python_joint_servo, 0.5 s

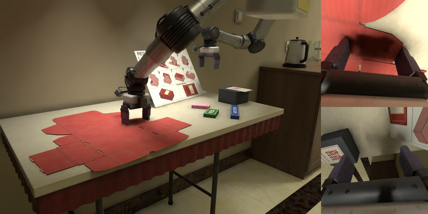R joints 30 37 -59 121 46 -102 -9, 365 -150 183, 0 0 -100, 97 -26 0, 94. L joints 19 55 -54 87 51 -63 19, 393 422 15, 1 5 -100, -18 -98 -5, 94. Torso joints 475. Base. Camera -270 1159 338, 57 -78 -27, -80 -59 1
right.servo_j([0.531, 0.639, -1.021, 2.118, 0.798, -1.784, -0.155])
right.gripper.move(0.094)
left.servo_j([0.325, 0.956, -0.938, 1.520, 0.887, -1.106, 0.336])
left.gripper.move(0.094)
torso.move(0.475)
base.move(0.000, 0.000, 0.000)

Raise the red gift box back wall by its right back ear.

right.servo_j([0.532, 0.639, -1.021, 2.119, 0.799, -1.785, -0.155])
left.servo_j([0.323, 0.948, -0.932, 1.484, 0.917, -1.083, 0.304])
left.gripper.move(0.089)
